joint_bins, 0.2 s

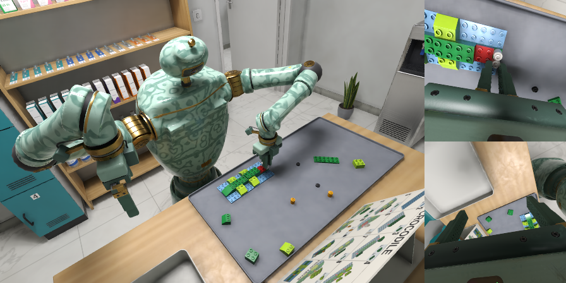R joints 159 60 -109 95 -130 159 -105, 440 -365 1152, -1 -1 -100, -96 29 0, 110. L joints 118 40 -108 130 -116 91 -123, 399 144 848, -1 0 -100, 7 100 0, 13. Torso joints 201. Base. Camera 855 -390 1542, -66 42 -62, 61 78 -13

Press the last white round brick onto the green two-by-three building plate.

128 128 128 128 128 128 128 255 128 128 128 128 128 128 128 44 128 128 128 128
